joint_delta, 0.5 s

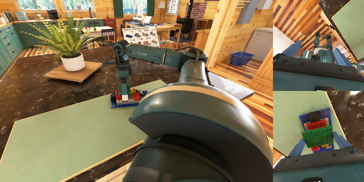R joints 83 89 -80 92 -90 93 -32, 374 -546 97, 0 0 -100, 56 -83 0, 95. L joints 163 30 -115 82 -31 115 -128, 312 164 487, 0 0 -100, 0 -100 0, 110. Torso joints 434. Base. Head -64 35. Camera 68 -79 460, 36 -73 -57, -90 -44 0

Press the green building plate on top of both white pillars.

R483496488492500475496490 L498495500495500501499500 B500500500
